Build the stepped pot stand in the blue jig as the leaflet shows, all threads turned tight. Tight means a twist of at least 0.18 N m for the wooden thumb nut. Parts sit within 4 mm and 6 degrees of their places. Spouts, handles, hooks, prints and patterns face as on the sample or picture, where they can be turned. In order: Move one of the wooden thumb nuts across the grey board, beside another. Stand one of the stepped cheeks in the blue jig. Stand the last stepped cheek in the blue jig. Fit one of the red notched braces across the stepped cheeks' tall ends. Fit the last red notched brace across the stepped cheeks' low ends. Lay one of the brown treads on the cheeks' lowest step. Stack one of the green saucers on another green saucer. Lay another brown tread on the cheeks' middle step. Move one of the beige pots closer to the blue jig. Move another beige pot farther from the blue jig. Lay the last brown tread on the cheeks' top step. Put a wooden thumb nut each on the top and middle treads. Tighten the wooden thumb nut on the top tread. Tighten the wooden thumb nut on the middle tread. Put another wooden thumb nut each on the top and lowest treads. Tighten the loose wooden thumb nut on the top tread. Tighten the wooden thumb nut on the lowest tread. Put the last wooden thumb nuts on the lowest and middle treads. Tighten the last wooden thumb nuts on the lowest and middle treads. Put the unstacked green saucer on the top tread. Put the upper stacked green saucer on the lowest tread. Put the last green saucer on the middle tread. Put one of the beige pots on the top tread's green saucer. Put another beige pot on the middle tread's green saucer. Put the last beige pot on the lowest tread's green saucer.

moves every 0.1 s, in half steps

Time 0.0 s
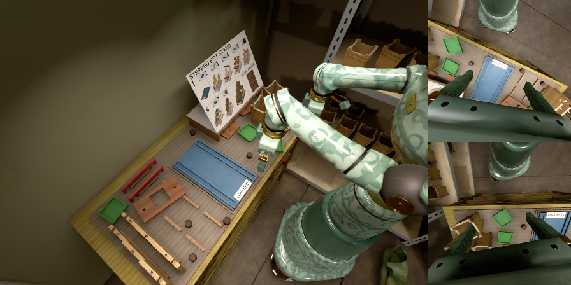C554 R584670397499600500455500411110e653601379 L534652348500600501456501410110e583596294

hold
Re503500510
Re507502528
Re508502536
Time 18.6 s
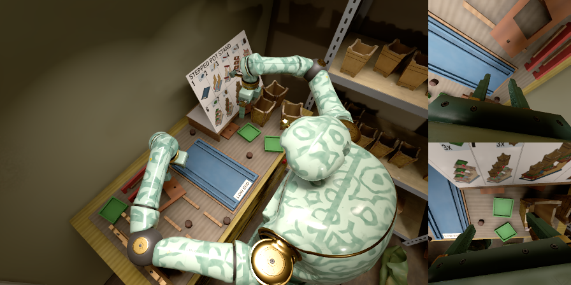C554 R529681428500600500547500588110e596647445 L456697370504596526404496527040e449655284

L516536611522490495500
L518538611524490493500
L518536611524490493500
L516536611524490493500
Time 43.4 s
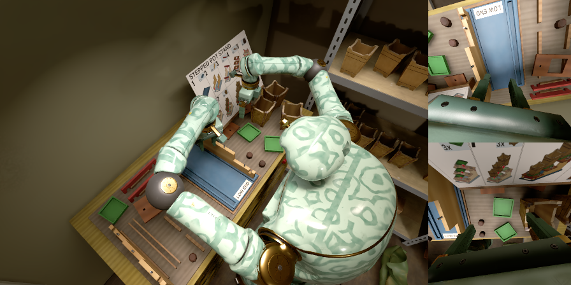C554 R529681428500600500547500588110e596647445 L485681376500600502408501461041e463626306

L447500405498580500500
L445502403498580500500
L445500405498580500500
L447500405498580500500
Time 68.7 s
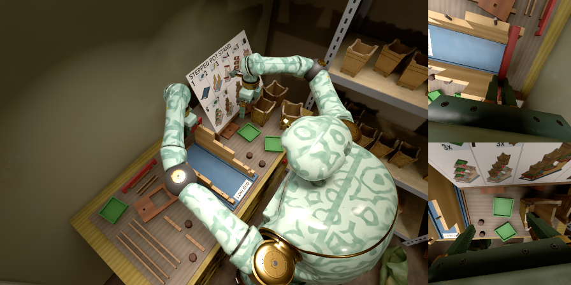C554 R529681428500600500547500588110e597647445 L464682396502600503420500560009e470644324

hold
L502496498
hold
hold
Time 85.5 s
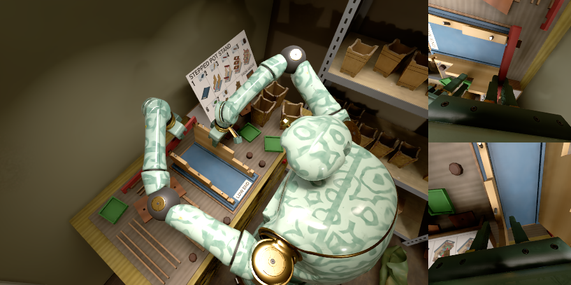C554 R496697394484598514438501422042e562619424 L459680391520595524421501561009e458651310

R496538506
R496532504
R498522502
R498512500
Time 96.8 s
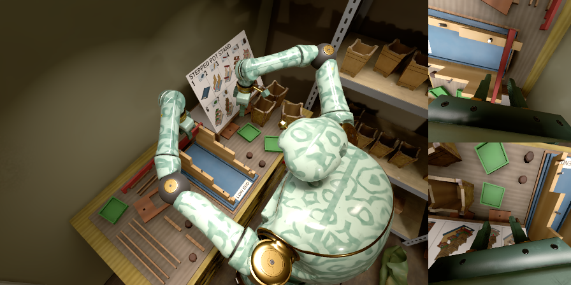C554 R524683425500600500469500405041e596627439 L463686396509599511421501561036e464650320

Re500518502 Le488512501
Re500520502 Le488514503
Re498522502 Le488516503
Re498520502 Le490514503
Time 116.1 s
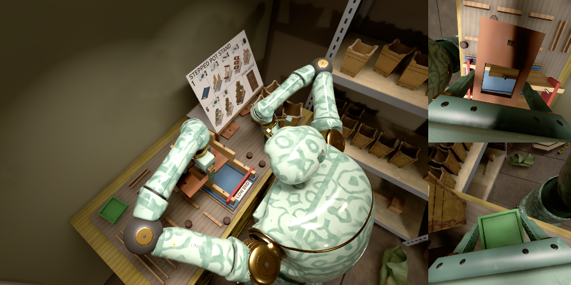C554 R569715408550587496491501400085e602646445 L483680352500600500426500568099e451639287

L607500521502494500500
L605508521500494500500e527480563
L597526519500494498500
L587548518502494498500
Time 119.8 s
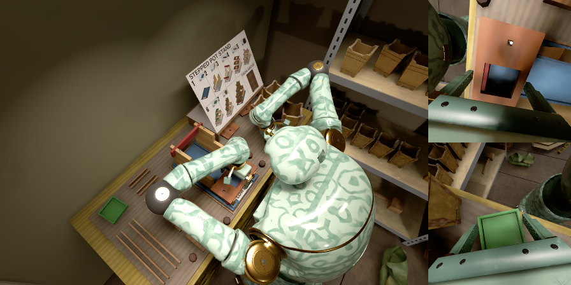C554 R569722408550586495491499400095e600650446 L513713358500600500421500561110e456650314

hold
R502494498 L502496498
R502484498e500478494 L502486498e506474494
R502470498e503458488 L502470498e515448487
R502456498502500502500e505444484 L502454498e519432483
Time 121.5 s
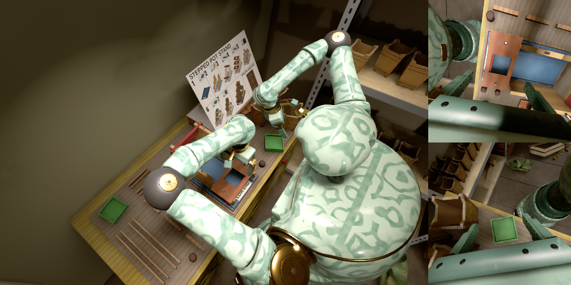C554 R569692408550586495491500400095e601612436 L513684358500600501421500561110e467612304

R500480500498500498500e492466492 L500482500e506474496
R500494500e492482496
hold
hold
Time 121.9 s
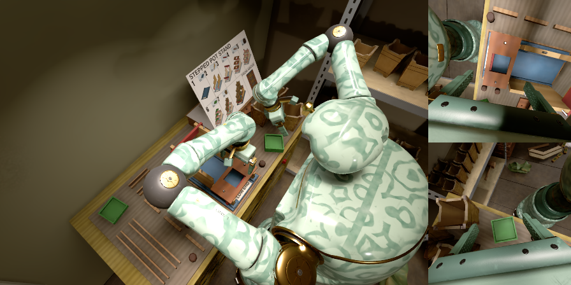C554 R569689408551586494491499400095e600607435 L513681358500600501421500561110e468609304

hold
hold
R500484498e510502503 L500484500
R494474502502500502500e514502503 L496470498
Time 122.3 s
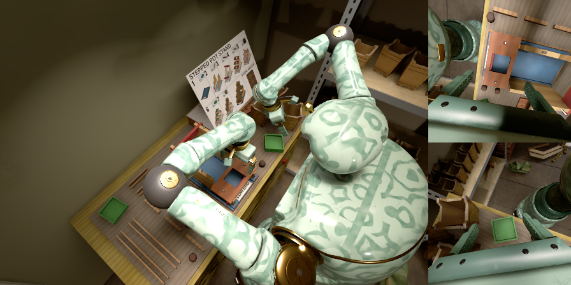C554 R569689408551586495491499400095e601608435 L513680358500600501421500561110e468608303

R469480512509504512500e512512507 L483462483
R441498523517512525515e502520508 L462462464
R414524532524520539500e497526510 L439478447
R402546537530524548500e493532512 L423498434
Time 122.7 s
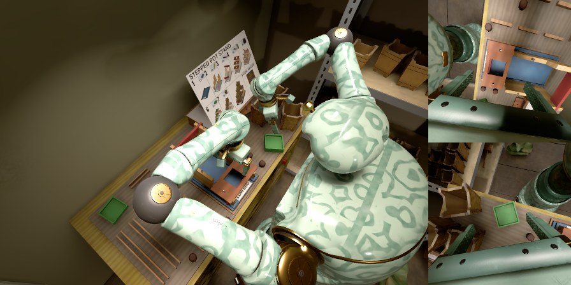C554 R557688413535593501482508402110e601611436 L505673352500600501421499561110e465605293

R398556539529526554500 L418512428
R400556539527528557500 L416514428
R400556539525528559500 L418514428
R402558537521526561500 L418514428
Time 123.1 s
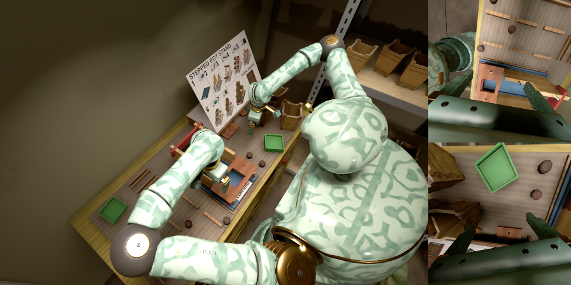C554 R536700421499599517458515410110e599620439 L487676337501600502421499561110e458612271

R408562535519526561500 L416516428
R418568532515524559500 L414516428
R441562519510516547500 L415514430
R463554510506510532500 L416516428
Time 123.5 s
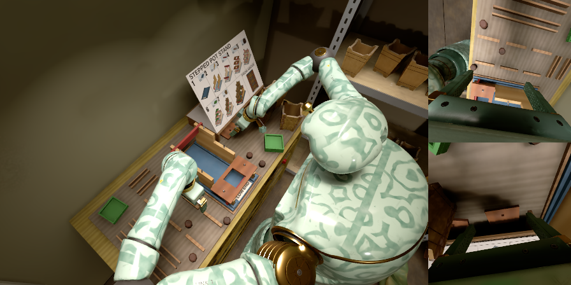C554 R520712427469591529441505419110e596633441 L472679324500600502421499561110e457620250

R484534505503506518500 L418516428
R496518502 L421514432
L433512443
R500502500 L446510453
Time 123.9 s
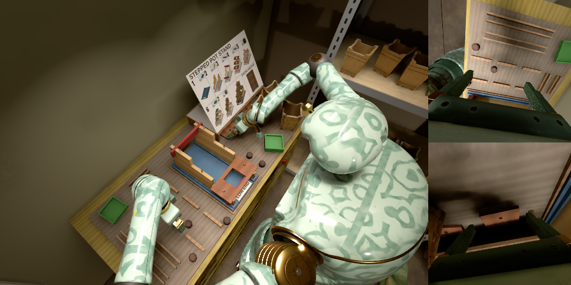C554 R517718428460586532438500422110e596638441 L453682308500600502421499561110e461627235

L465504470
L483502485
R502500498
hold
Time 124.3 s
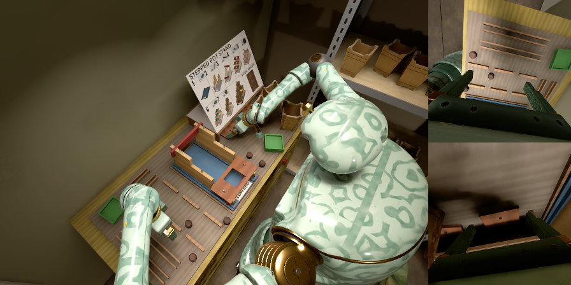C554 R517719428460586532438500422110e596638441 L448683304500600501421499561110e462628232

hold
hold
R498502502
R496508504
R490520507
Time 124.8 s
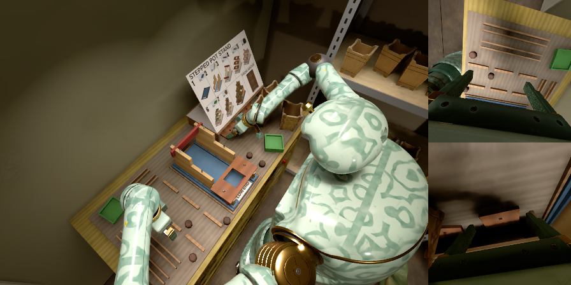C554 R516720429460586532438500421110e595639441 L448683304500600501421499561110e462628232

R486528509
R485528511
R490524509
R494516506
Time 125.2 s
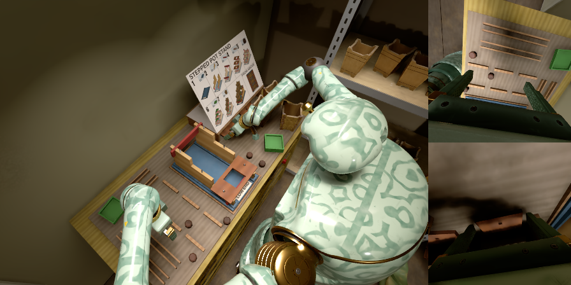C554 R514725431460586532438500422110e592642440 L448683304500600501421499561110e462628232

R496510502
hold
R500500500
R502498500500500500460
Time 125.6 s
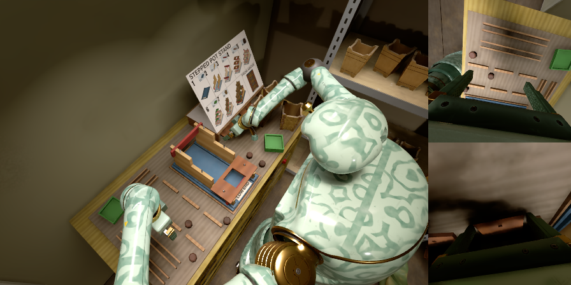C554 R513727431460586532438500421110e592643440 L448683304500600501421499561110e462628232

R502498500500500500460
R500498500500500500460
R500500500500500500490
R500500500500500500490
R502498498500500500490
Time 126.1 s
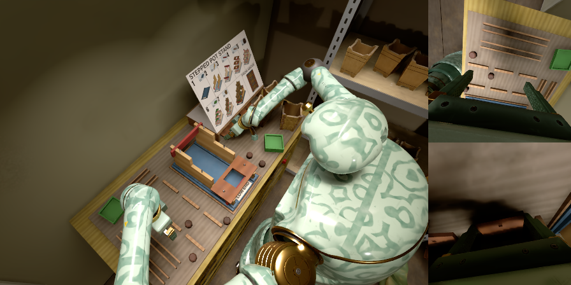C554 R513727431460586531438500421099e592643440 L448683304500600501421499561110e462628232

Re498494500
R500500500
hold
hold
hold
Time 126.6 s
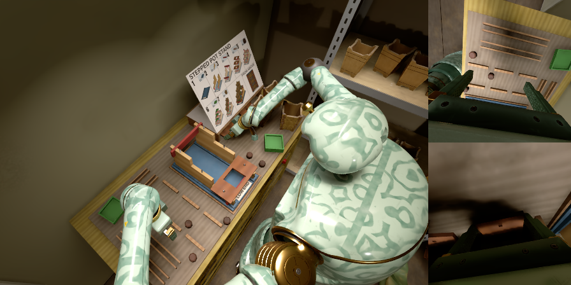C554 R513727431460586531438500422099e591642440 L448683304500600501421499561110e462628232

R506494496
R512490491
R523492483
R531496474
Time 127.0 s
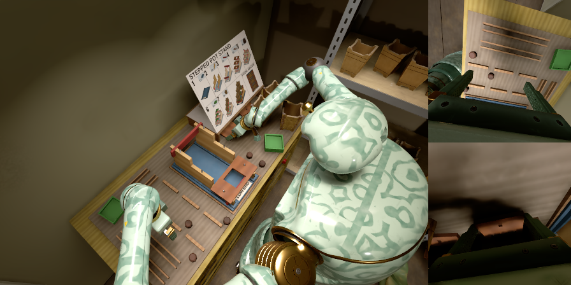C554 R516726429460586531438500421099e593642440 L448683304500600501421499561110e462628232

R538498470
R540498470
R540498470e520502501
R540500470e518502501
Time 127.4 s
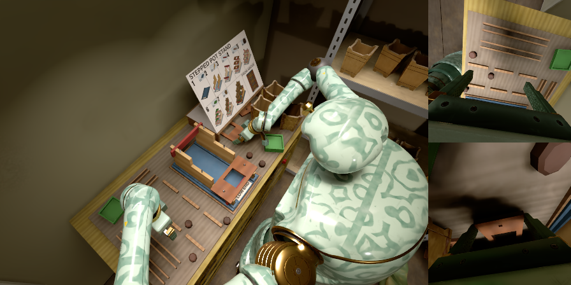C554 R524725422460586532438500421099e598643441 L448683304500600501421499561110e462628232

R538500470e516504501
R538500470e518508501
R538498470e520508501
R537500472e518508501
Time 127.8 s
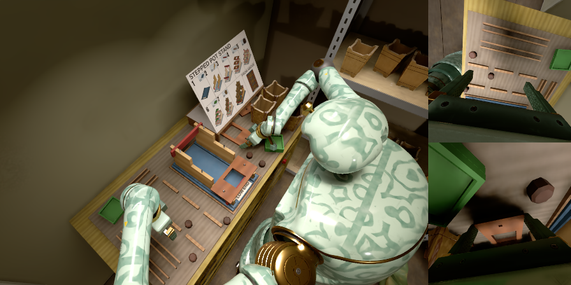C554 R533726416460586531438500422099e602644441 L448683304500600501421499561110e462628232

R529502477e516514499
R519504485e514516499
R510504493e512514499
R504504496e508514498
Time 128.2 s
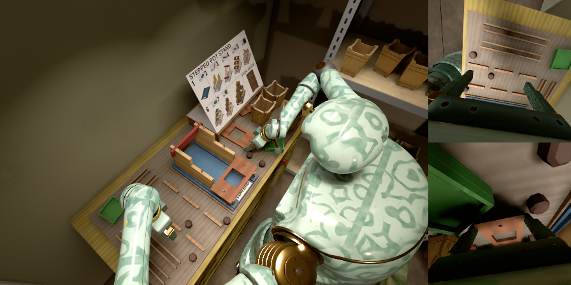C554 R536727413460586531438500422099e605647441 L448683304500600501421499561110e462628232

hold
hold
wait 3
R500498500500500500511
hold
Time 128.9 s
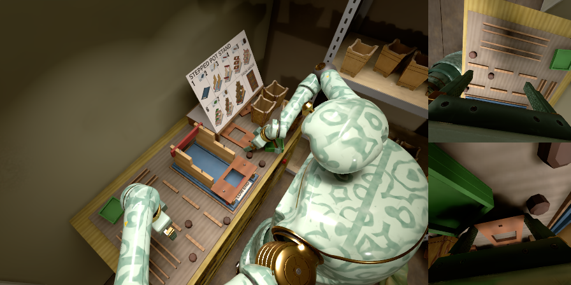C554 R536727413460586531438500421110e606648441 L448683304500600501421499561110e462628232

hold
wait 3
R502494500
R500486500500502502500
R486470507504510504500
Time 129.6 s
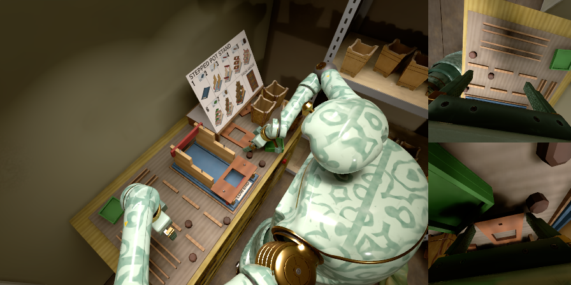C554 R536725413460586531438500422110e606648441 L448683304500600501421499561110e462628232

R471462519508518506500
R452470530510524508500
R440484537509528510500e438498495
R442494533509526510500
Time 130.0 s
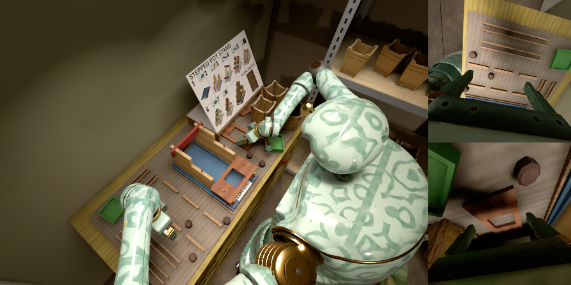C554 R527720419461582543426500433110e597647440 L448683304500600501421499561110e462628232

R455496526508518508500
R473500515506510504500
R488498509
R496498504
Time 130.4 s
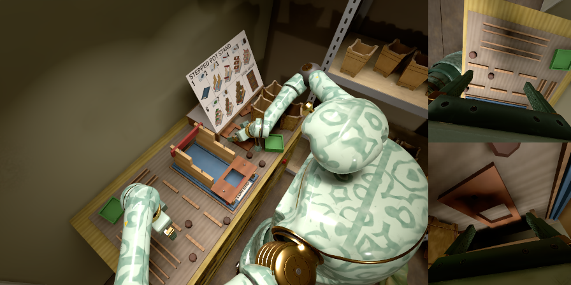C554 R520719423463578550420500440110e591648439 L448683304500600501421499561110e462628232

hold
hold
hold
hold
R504500498496498498500
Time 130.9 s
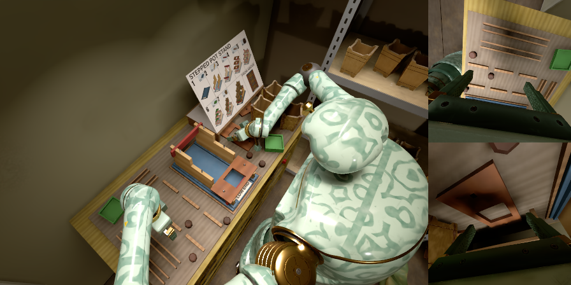C554 R520719423463578549420500440110e591648439 L448683304500600501421499561110e462628232

R506500498490496492500
R512500499479490477500
R518500497468484462500
R520498493460478456500
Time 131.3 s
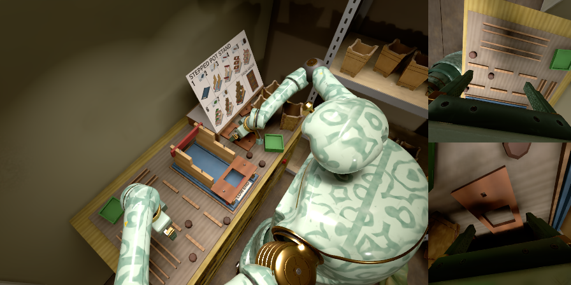C554 R523720422476592532426504433110e593643440 L448683304500600501421499561110e462628232

R520496491454476456500
R518494491458478464500
R514494493465484474500
R510494495479490483500
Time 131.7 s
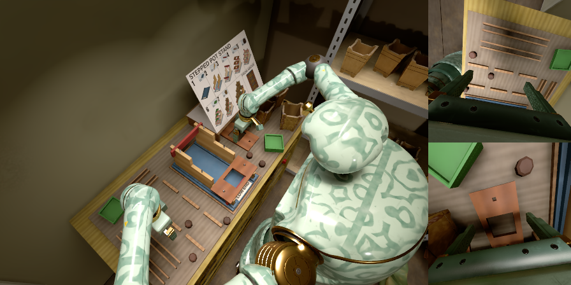C554 R526719421495600505436501423110e593639440 L448683304500600501421499561110e462628232

R506496496490494492500
R504498498
R504500500
hold
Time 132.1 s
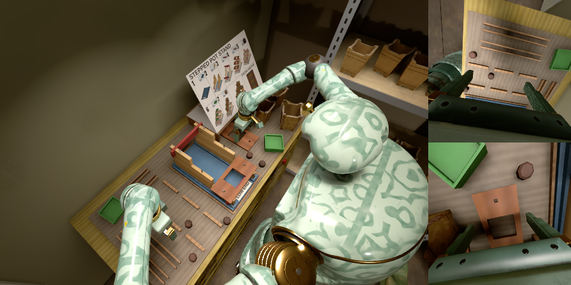C554 R527719421499600501438500421110e593639440 L448683304500600501421499561110e462628232

hold
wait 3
R500504500
R500510498
R502522498498500498500
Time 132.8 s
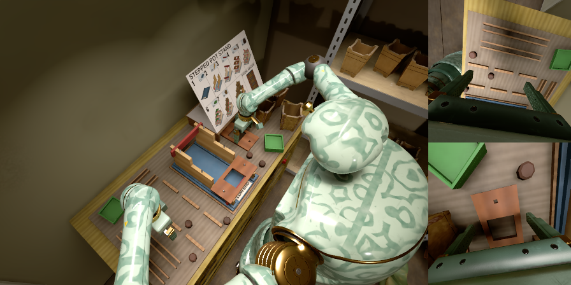C554 R527720421499600501438500421110e593640440 L448683304500600501421499561110e462628232

R502532498
R502534498
R500528498
R500520500
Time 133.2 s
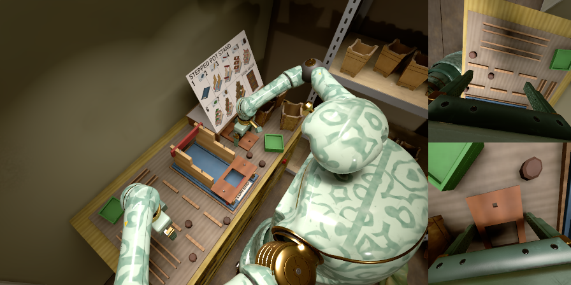C554 R527727420500600500438500421110e591643440 L448683304500600501421499561110e462628232

R500512500
hold
hold
R502500500500502500460
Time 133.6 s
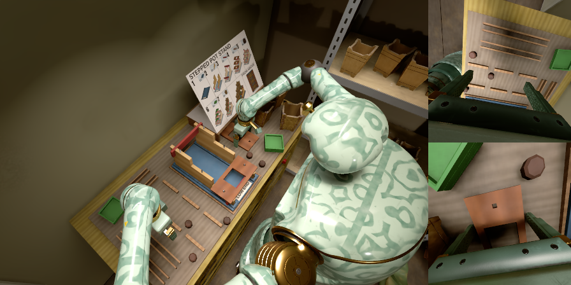C554 R527728420500600500438500421107e591644440 L448683304500600501421499561110e462628232

R502500500500502500460
R502500500500500500460
R502500500500500500490
R500500500500500500490
R500500500500500500490
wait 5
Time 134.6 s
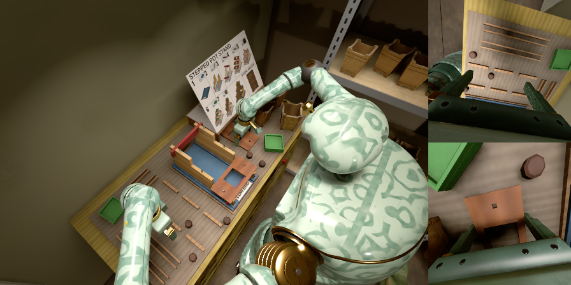C554 R527728421500600500438500422099e591644440 L448683304500600501421499561110e462628232

R502490496502506500500
R502480494502516500500
R501472488500534500500
R497474482500552500500e490474499
